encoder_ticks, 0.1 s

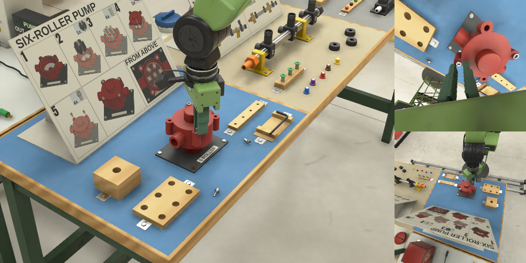R joints -8 30 117 0 33 137, 728 97 85, 0 0 -100, 78 -62 0, 14. Torso joints 586. Camera 179 902 795, 46 -66 -59, -82 -58 1
1954,2392,3380,2048,2421,3606,14,586

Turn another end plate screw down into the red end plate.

1955,2395,3375,2047,2424,3605,14,586
